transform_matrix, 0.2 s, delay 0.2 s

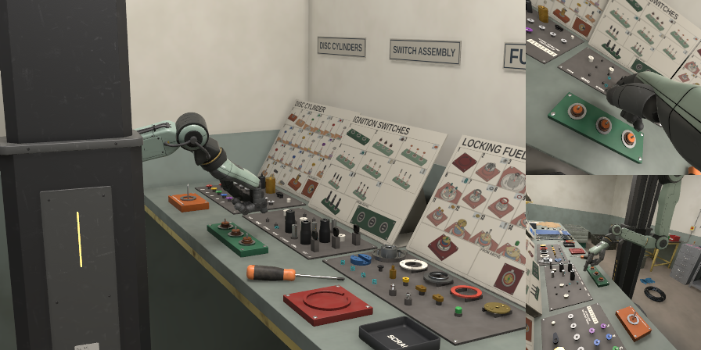R 84 -386 885, 13 1 -99, 9 -100 0, 0, tips 48 99 112, 37 138 143, 7 49 97, -14 47 101. Base. Camera -1456 63 1347, 92 -31 -22, -32 -95 -1
matrix: 0.987 0.093 0.133 0.084 0.092 -0.996 0.012 -0.386 0.133 0.001 -0.991 0.885; gripper: 0.000; thumb: 0.048 0.099 0.112; index: 0.037 0.138 0.143; middle: 0.007 0.049 0.097; ring: -0.014 0.047 0.101
base: 0.000 0.000 0.000

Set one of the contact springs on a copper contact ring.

matrix: 0.987 0.093 0.133 0.084 0.092 -0.996 0.011 -0.387 0.133 0.002 -0.991 0.886; thumb: 0.042 0.093 0.115; index: 0.037 0.132 0.145; middle: 0.007 0.047 0.078; ring: -0.014 0.045 0.072
base: 0.000 0.000 -0.001
